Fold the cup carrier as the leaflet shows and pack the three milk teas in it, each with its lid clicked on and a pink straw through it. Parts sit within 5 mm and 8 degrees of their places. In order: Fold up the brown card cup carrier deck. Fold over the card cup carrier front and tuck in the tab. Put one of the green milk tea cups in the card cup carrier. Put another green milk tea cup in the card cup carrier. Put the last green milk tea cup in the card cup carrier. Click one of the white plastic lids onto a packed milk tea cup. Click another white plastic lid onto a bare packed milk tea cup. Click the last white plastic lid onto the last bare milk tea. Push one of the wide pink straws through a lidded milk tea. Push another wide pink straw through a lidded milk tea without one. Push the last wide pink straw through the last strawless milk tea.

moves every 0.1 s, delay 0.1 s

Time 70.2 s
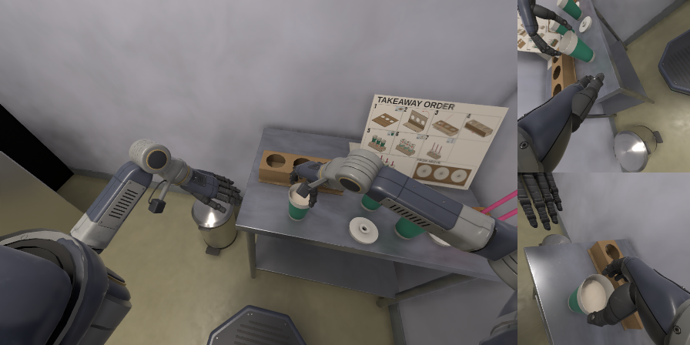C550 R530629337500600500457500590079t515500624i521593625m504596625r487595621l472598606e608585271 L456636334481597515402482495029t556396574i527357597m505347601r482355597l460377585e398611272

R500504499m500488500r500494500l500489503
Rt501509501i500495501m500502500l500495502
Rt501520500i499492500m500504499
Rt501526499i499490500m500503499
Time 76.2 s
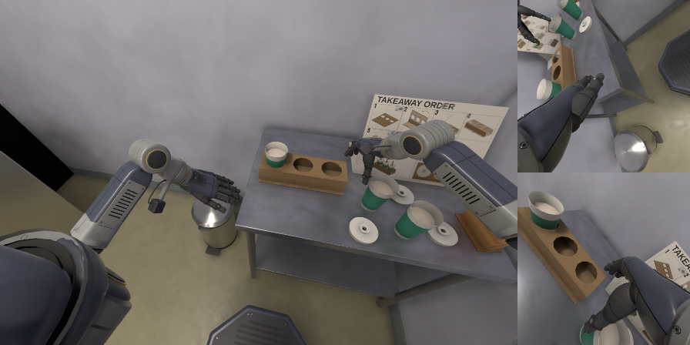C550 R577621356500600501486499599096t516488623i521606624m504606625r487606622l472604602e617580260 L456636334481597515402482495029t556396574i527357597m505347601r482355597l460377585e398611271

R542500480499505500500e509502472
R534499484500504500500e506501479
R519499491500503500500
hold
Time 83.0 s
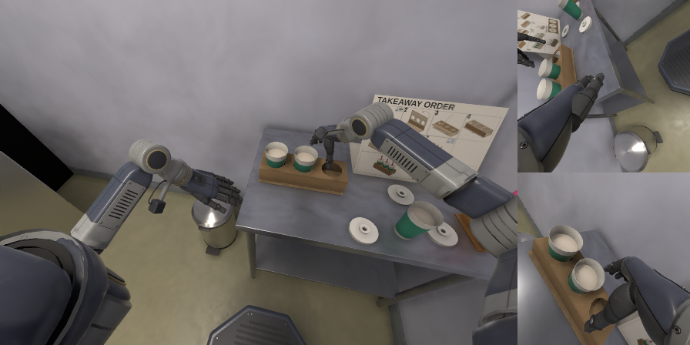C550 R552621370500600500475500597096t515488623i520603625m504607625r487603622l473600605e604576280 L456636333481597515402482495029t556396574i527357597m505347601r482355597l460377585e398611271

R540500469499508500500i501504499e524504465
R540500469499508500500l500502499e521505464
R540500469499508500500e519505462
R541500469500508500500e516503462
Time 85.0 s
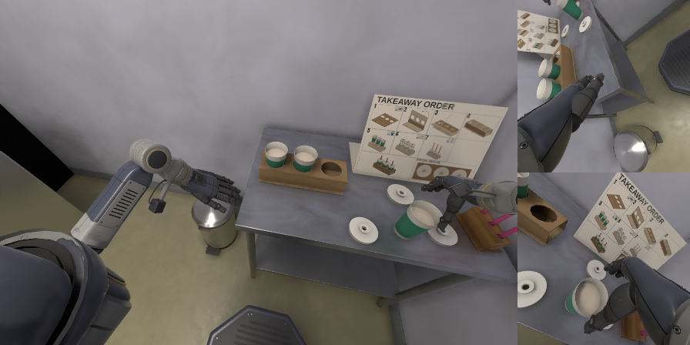C550 R617621322500600500519500598096t516487623i521605624m504607625r487607622l472604602e621583219 L456636334481597515402482495029t556396574i527357597m505347601r482355597l460377585e398611272

hold
hold
R499499499
hold
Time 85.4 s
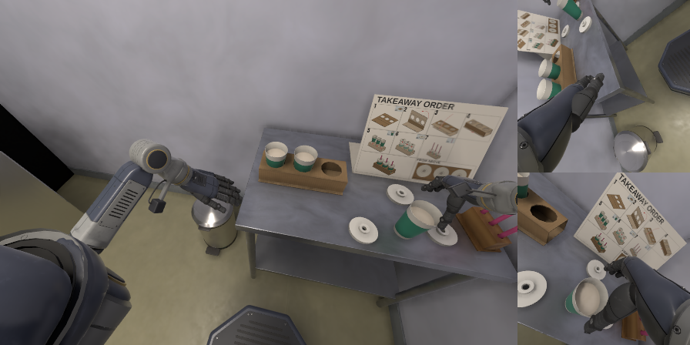C550 R617621322500600500519500598096t516487623i521605624m504607625r487607622l472604602e621583219 L456636334481597515402482495029t556396574i527357597m505347601r482355597l460377585e398611272

hold
R498511498t499509501i500496501m500495500r500496500l500497502e499502499
R498522498t499517501i500488501m500488500r500488500l500491505
R499524499i500488501m500487500
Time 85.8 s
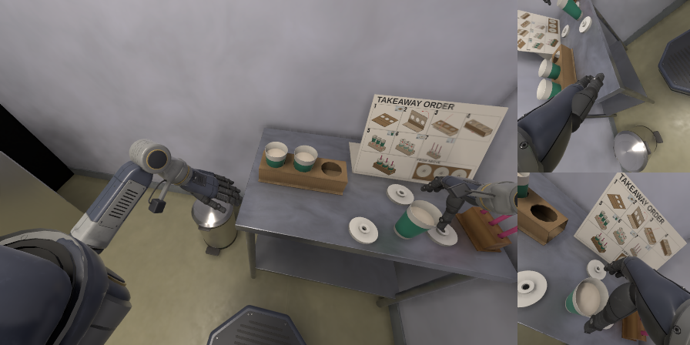C550 R617623322500600500519500598096t515489623i521604625m504606625r487606622l472604602e621583218 L456636334481597515402482495029t556396574i527357597m505347601r482355597l460377585e398611272

R499520499t500513500i500492499m500488500r500489500l501491504
R500512499t500501500i500496499m500488500r500488500l501491503
Rt500505500i500499500m500499500r500494500l500495502
R500500499t500512500i500497501m500499500l500499501
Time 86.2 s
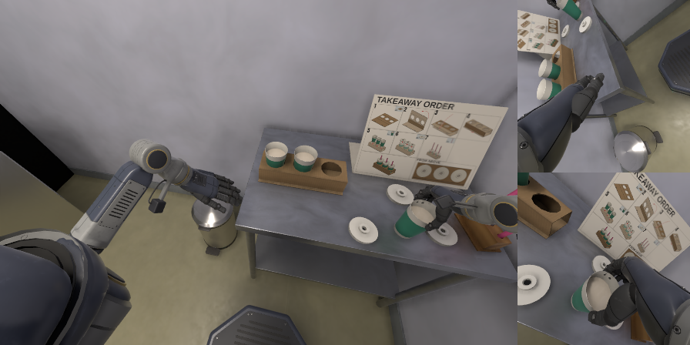C550 R617632321500600500519500598075t515503624i521593625m504593625r487591622l473592608e619587218 L456636334481597515402482495029t556396574i527357597m505347601r482355597l460377585e398611272

Rt500521500i500495501m500499500
Rt500521500i500492501m501496500
Ri499490501m501493500r500499500l500499500
Ri499489501
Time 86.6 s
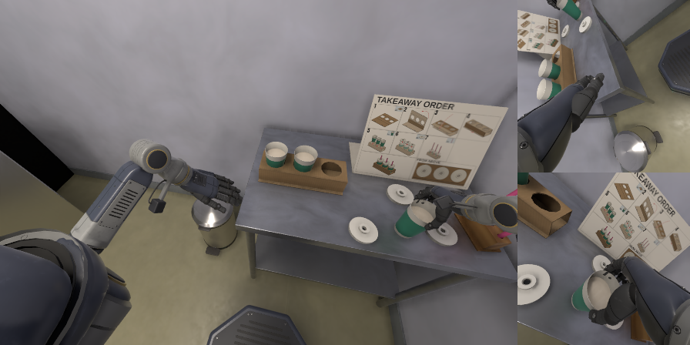C550 R617632321500600500519500598072t515507624i521593626m504594625r487589622l473590609e619588218 L456636334481597515402482495029t556396574i527357597m505347601r482355597l460377585e398611272

Rm500492500l500501500
Rl499503499
R499498499
R499490500
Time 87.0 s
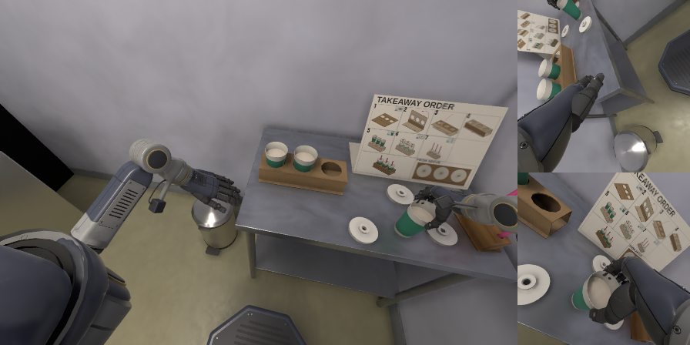C550 R617632321500600500519500598069t514508625i521592626m504592625r487588622l473588610e619587218 L456636334481597515402482495029t556396574i527357597m505347601r482355597l460377585e398611272

R499478501
R495464504500499500500e509480509
R488457510500498500500e511474517
R479459520500496500500e510476528
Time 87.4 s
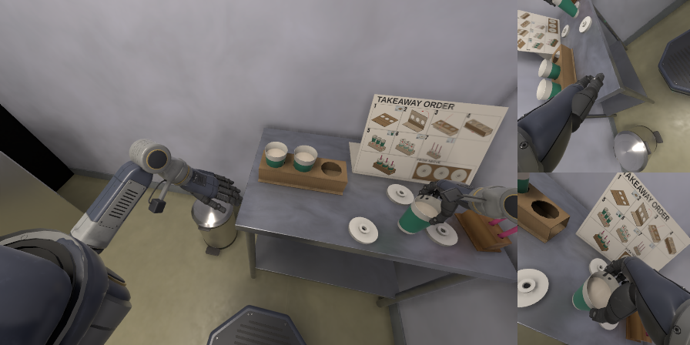C550 R616624322500600500519500598068t514509625i521591626m504592625r487588622l473587610e621583219 L456636334481597515402481495029t556396574i527357597m505347601r482355597l460377585e398611272

R471469529500494500500e507481537
R466482534500494500500e503487543
R463491537500493500500e499492545
R462496537501493500500e495494545
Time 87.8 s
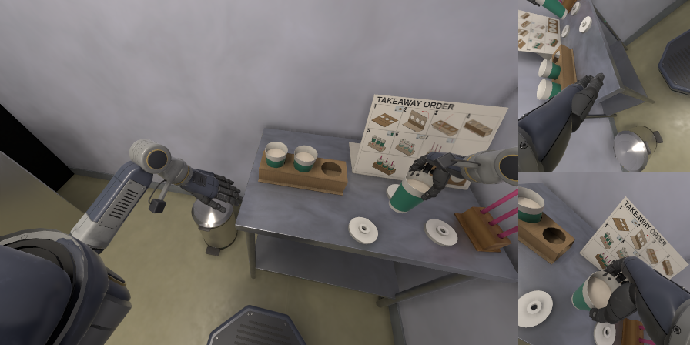C550 R605611334500600500511501599068t514509625i521591626m504592625r487588622l473587610e624575234 L456636334481597515402481495029t556396574i527357597m505347601r482355597l460377585e398611272

R462498537501493500500
R463499537501493499500
R463498537501492499500
R463497537501492500500e482495543
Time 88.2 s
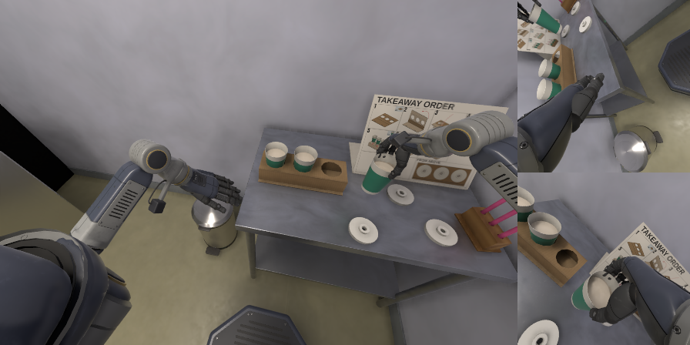C550 R588610351500600500500500600068t515509625i521591626m504592625r487588622l473587610e621573254 L456636334481597515402481495029t556396574i527357597m505347601r482355597l460377585e398611271

R463498538501493500500e479493542
R464498536500493500500e476494540
R466499533500494500500e474495537
R476503524501496500500
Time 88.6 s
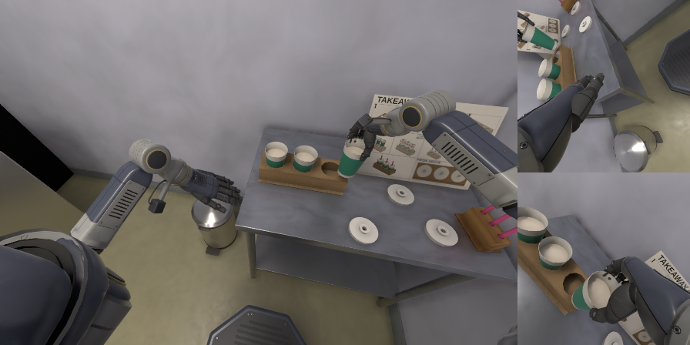C550 R572610368500600499488501599068t515509625i521591626m504592625r487588622l473587610e611570273 L456636333481597515402482495029t556396574i527357597m505347601r482355597l460377585e398611271

R486508513501497500500
R495507504
hold
hold
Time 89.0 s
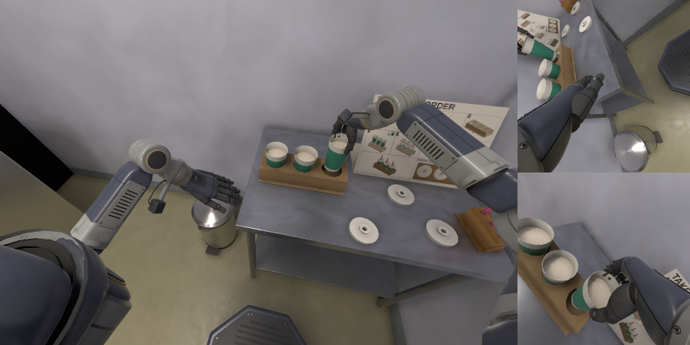C550 R565613375500600499484501599068t515509625i521591626m504592625r487588622l473588610e605571280 L456636333481597515402482495029t556396574i527357597m505347601r482355597l460377585e398611271

R500498498501500500500
hold
hold
hold
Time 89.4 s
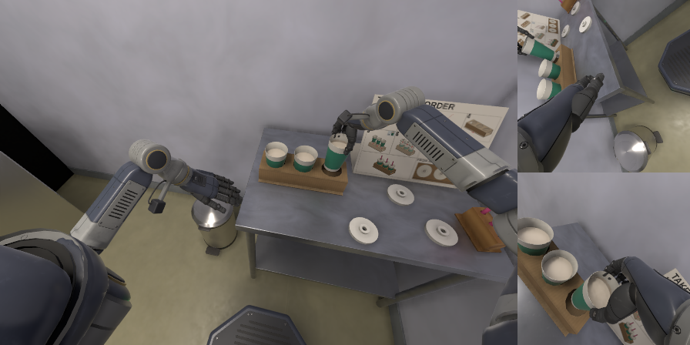C550 R565613375500600500484500599068t515509625i521591626m504592625r487588622l473588610e605571280 L456636333481597515402482495029t556396574i527357597m505347601r482355597l460377585e398611271

hold
hold
hold
hold
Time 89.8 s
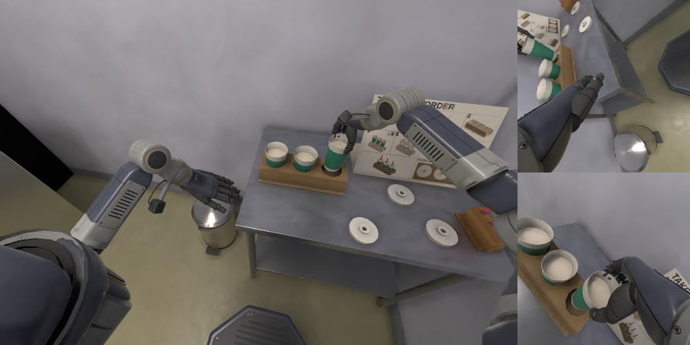C550 R565613375500600500484500599068t515509625i521591626m504592625r487588622l473588610e605571280 L456636333481597515402482495029t556396574i527357597m505347601r482355597l460377585e398611271

R500510496
R500522494
R500531495
R500533497e497515498
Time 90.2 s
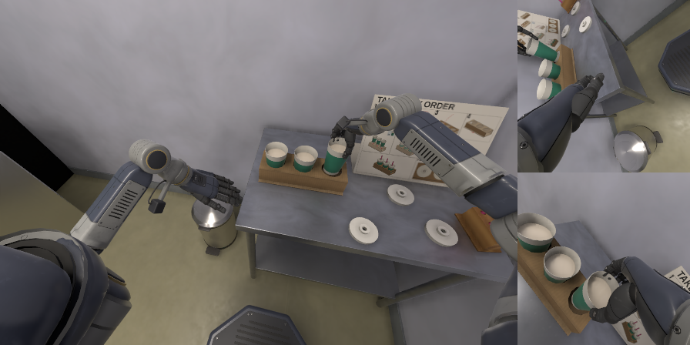C550 R565618374500600500484500599068t515509625i521591626m504592625r487588622l473588609e606574279 L456636333481597515402482495029t556396574i527357597m505347601r482355597l460377585e398611271

R500527498e497511499
R500518499e497508500
R500508499
hold
